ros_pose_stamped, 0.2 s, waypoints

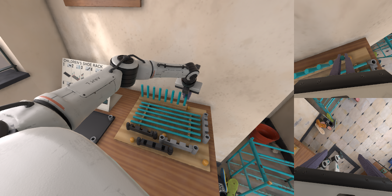R 301 -420 266, 0 0 -100, -57 -82 0, 128. L 735 228 107, 47 7 -88, 15 -99 0, 15. Base. Head 40 40. Camera 135 55 572, 59 49 -64, 64 -77 0
right_pose: {position: {x: 0.3005, y: -0.4198, z: 0.2660}, orientation: {x: -0.954, y: 0.299, z: 0.000, w: 0.001}}
right_gripper: {position: 0.1280}
left_pose: {position: {x: 0.7348, y: 0.2279, z: 0.1071}, orientation: {x: -0.967, y: -0.075, z: -0.242, w: 0.018}}
left_gripper: {position: 0.0150}
base: {forward: 0.0000, left: 0.0000, turn_left: 0.000}
head: {pan: 0.699, tilt: 0.696}

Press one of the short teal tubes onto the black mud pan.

right_pose: {position: {x: 0.3010, y: -0.4198, z: 0.2658}, orientation: {x: -0.954, y: 0.299, z: 0.001, w: 0.001}}
left_pose: {position: {x: 0.7348, y: 0.2278, z: 0.1361}, orientation: {x: -0.967, y: -0.073, z: -0.245, w: 0.018}}
left_gripper: {position: 0.0000}
base: {forward: -0.0003, left: 0.0002, turn_left: 0.000}
head: {pan: 0.696, tilt: 0.696}
